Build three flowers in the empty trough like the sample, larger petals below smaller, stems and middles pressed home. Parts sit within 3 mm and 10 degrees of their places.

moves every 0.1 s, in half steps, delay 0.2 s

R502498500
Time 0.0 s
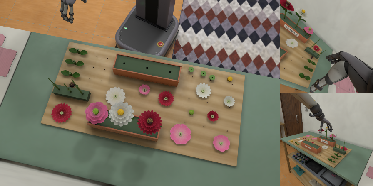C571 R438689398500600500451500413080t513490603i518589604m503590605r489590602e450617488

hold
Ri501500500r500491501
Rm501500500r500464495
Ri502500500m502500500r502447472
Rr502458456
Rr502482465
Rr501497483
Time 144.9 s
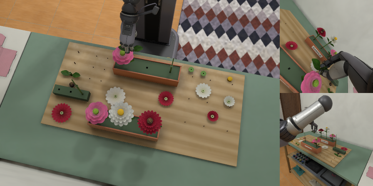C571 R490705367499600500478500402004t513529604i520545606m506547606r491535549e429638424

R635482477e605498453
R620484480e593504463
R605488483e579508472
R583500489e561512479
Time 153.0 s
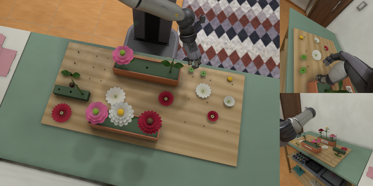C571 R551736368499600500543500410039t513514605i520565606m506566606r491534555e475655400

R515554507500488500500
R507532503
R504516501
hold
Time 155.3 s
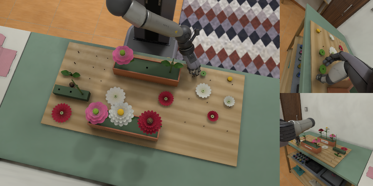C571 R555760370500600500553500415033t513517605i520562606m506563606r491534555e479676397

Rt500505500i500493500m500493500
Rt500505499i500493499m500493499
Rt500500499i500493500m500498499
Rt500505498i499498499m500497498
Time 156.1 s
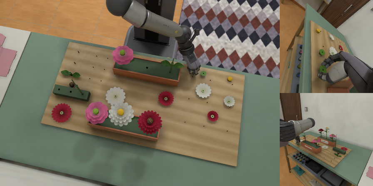C571 R555760370500600500553500415019t513522604i520552605m506554605r491534555e479676397

R502480500
R502466500t500502500i500499500m500498500r500501499
R502454502r500501499
R500440502t499501501i500498501m500496501r500500504
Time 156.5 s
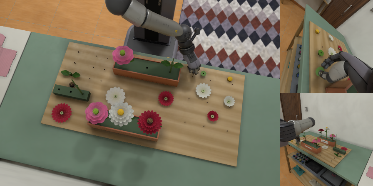C571 R554759370500600500553500415012t513526603i520550604m506552605r492534552e479675397

R498428500t499502501i500497501
R494416497t500503501i500496500m500495500
R489406496t500504500i500494500m500494500
R487424495t500505500i500494500m500494500
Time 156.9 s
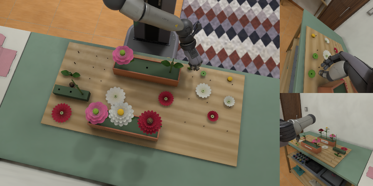C571 R554747370500600500553500415008t512528604i520548606m506548606r492534555e477668397

R492454499t500505500
Rt500505500e482494501
Rt500502499i500498499m499498499
Rt500504498i500498499r500500498
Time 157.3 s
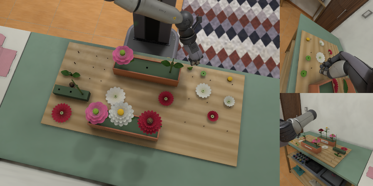C571 R552736369500600500553500415000t513533605i520543606m506542606r492534556e473659399

hold
R502500502t501505498i500501500m500498499r500500498
Rt501499501i502508503m500496497
Rt500484503i502522504m499490485
Rt500473503i497539502m499490471r500500501
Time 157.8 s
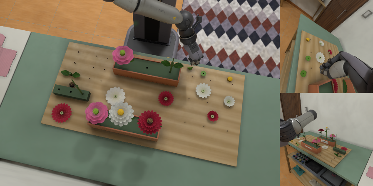C571 R552735369500600500553500415000t512533604i519539605m505541605r492534554e473659399

Rt500469500i495540498m500498465r500500502
Rt501472497i495526497m501504476
Rt500481496i495515496
Rt500489497
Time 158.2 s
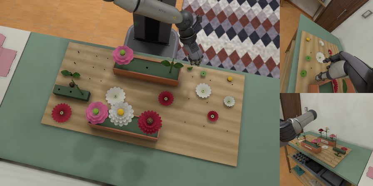C571 R552735369500600500553500415031t512509607i518574608m504531575r492534554e473659399

Rm500502498
hold
R504490503500498502500t500508500i499492500
R504472503498494502500t500513496i499488496
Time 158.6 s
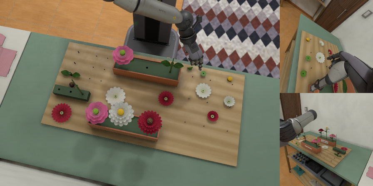C571 R552735369500600500553500415059t513490603i513588604m505536564r492534555e473659399

R506444503497486506500t500515489i500487491
R506418503495478507500t500512487i500489487
R507400505492470509500t501511491i501490491e472450519
R507390507490462510500t500501499i500501500e468452520
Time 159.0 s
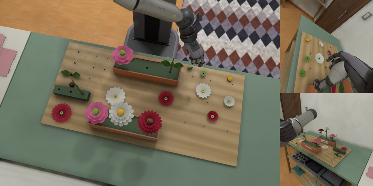C571 R552731369499600499556500417040t513503600i513575600m505537563r492534555e472656400

R507390507490458512500t500501499i500500501m501500498r500500498e468460518
R509394508488456512500t500502498i500498498m500500499r500499500e470466517
R508410510488456512500t500505498i501494497m500500499r500500499e473476513
R508432510486456512500m500500498r500500498e474488507
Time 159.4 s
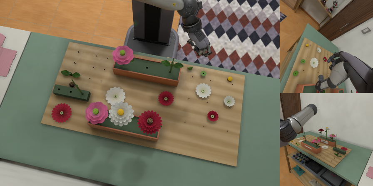C571 R552716369495600494569500428030t513511592i513569594m505537563r492534555e469647403

R508474512486456510500i500498499m500500497e478504500
R506526509484456509500i500499500m500500501r500500502e480522490
R505570507484458507500i500498500r500500502e481538482
R503594505482458507500i500500501r500500502e484548479
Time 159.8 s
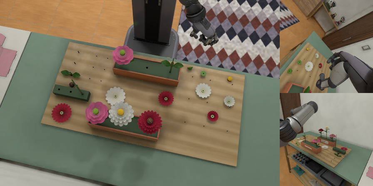C571 R553700371491598483587500451023t513515590i514564591m505537560r492534553e466644405

R503604505483456505500m500500501e486552479
R503610507483456505500i500501500e486556479
R501612506483458503500e488560479
R501612506485462501500e492564480
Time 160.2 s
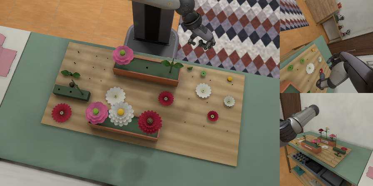C571 R554714371493595471597500475022t513515590i514563592m505537562r492534555e465651402

R501602504487468502500e491562484
R501584504492478500500e492554488
R501562504494486501500
R504540503496492499500
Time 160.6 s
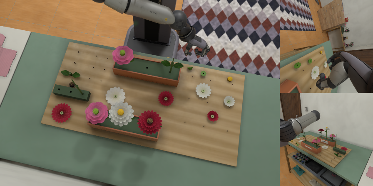C571 R554732371499592462600500498022t513515590i514564591m505537562r492534555e465661398

R504524503
R504514501
hold
hold
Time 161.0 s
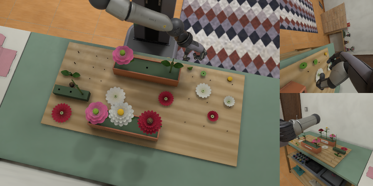C571 R554741371502591459600500504022t513515590i514564591m505537562r492534555e465667397

hold
R502512502
R500524502
R500540502
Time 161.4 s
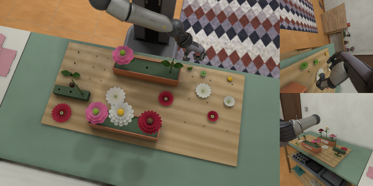C571 R554742371502591459600500505022t513515590i514564591m505537562r492534555e466668397

R500550502
R501560504
R501566504
R502568502
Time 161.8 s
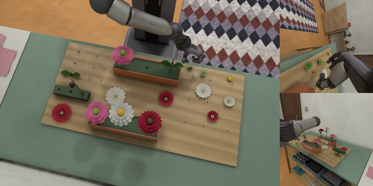C571 R553748371502591459600500504022t513515590i514564591m505537562r492534555e466672397

R502568500
R502558502
R502544502
R502528502
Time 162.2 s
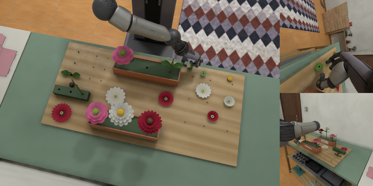C571 R553760371502591459600500504022t513515590i514564591m505537562r492534555e466682397

hold
hold
hold
R502502500
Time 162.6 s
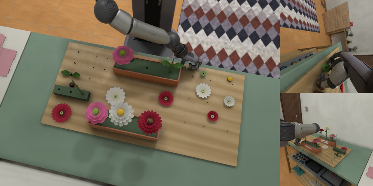C571 R553764371502591459600500505022t513515590i514564591m505537562r492534555e467687397

hold
Rt501504500i501495500
hold
Rt501504500i500495500
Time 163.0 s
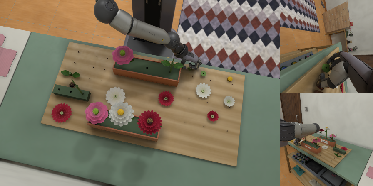C571 R553764371502591459600500504022t513515590i514564591m505537562r492534555e467687397

Ri500495500
Rt500502500i500495500
Rt500502500i501495500
Rt500503500i500495500
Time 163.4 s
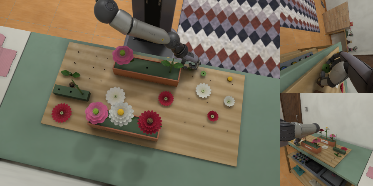C571 R553764371502591459600500504015t514520590i514558592m505537562r492534555e467687397

Rt500503500i500495500
Rt501503500i501495500
Rt501504500i501495500
Rt500500499i500499499
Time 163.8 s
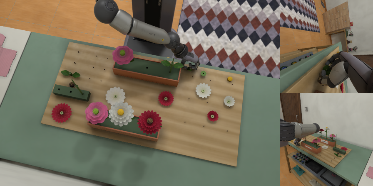C571 R553765371502591459600500504008t514523591i515551592m505537562r492534555e467687397

Rt500502498i500498498m500500498r500500498
Rt500503499i500497499m500500497
Ri500497499r500500497
Rt500504501i500496501m500500502r500500502
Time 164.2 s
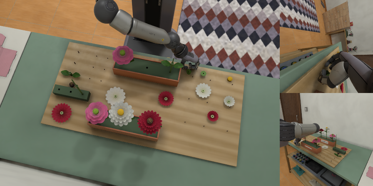C571 R553765371502591459600500504005t515525590i515548591m505537561r492534554e467687397

Rt500504501
Rt500504501i501496501
Rt500504500
Rt500504500
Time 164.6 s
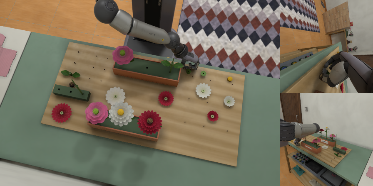C571 R553765371502591459600500504000t515529590i516545592m505536561r492534555e467687397

R502494502t500505499i500499499
R502488502
R502478500t500502498i500497498r500500499
R502470500m500500498r500500498
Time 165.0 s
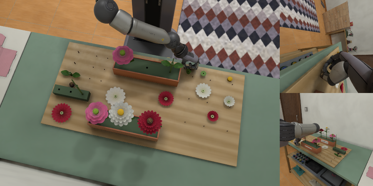C571 R553764371502591459600500505000t515534591i516543592m505537562r491534556e467687397

R504460503m500500497r500500497
R504454503
R502448502m500500497r500500498
R502444500r500501498
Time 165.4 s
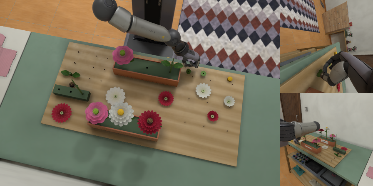C571 R553758371502591459600500504000t514533590i516542592m505537560r491534553e466683397

R502450500
R502462502
R502478502
R502488502
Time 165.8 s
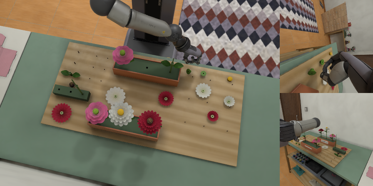C571 R553749371502591459600499504000t514533590i516542591m505537558r491535551e466675397

hold
hold
hold
R504494501506514501500
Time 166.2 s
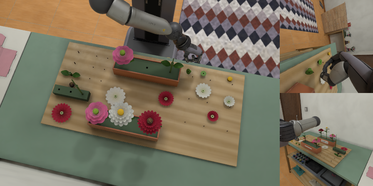C571 R553747371502591459600500505000t514533590i516542591m505537558r491535551e466672397

R504488499510530500500
R505484497514542501500i501498499
R503486496515546499500
R499490494515546499500t500501499
R498496491515546497500
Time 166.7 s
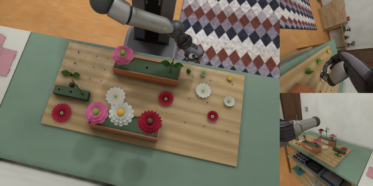C571 R553746371497593464600500491000t514533590i516542592m505537558r491535551e466672397

R498502489513544496500e496520499
R500506492513544494500e496524499
R499508494513544494500e496526499
R499510494514546492500
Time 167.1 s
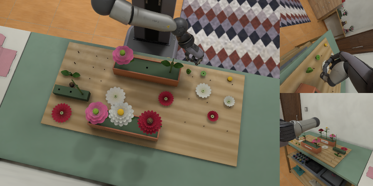C571 R552744370490596474593500464000t514533590i517542591m505537558r491535551e467674396

R499510494512546492500
R499510494510546492500
R499510494510546492500t501502499
R499510494510546490500
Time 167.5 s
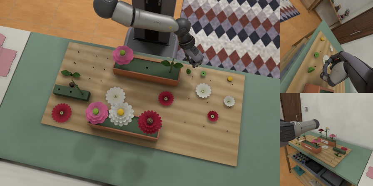C571 R552746369488598485581501441000t514533590i517542591m505537558r491535551e468678396

R499512496510546490500e498526502
R499514496509544487500e498526502
R499514496507544487500e493528503
R499516496507544487500e495528503
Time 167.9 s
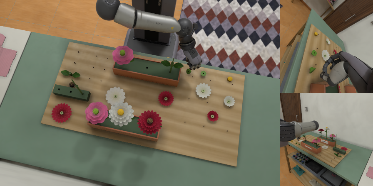C571 R551747368490599493564501423000t515533590i517542591m505537558r491535551e470682396

R498518498504538491500
R500518500503528493500
R502514500501516496500
hold
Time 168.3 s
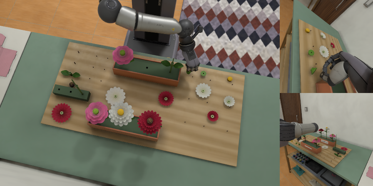C571 R551750367498600500539501408000t515533590i517542591m505537558r491535551e471687397

hold
R502502500
hold
hold
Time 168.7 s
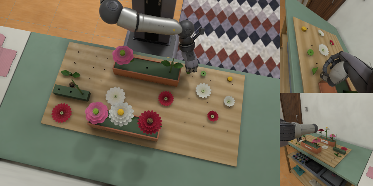C571 R551752367500600500533501405000t515533590i517542591m505537558r491535551e471688397

Rt500502500i499499500
Rt500496506i498508508
Rt499480515i496528515m500500502r500499501
Rt499464513i496541511r500499503
Rt497465506i498536502m500500504r500499504
Rt499478500
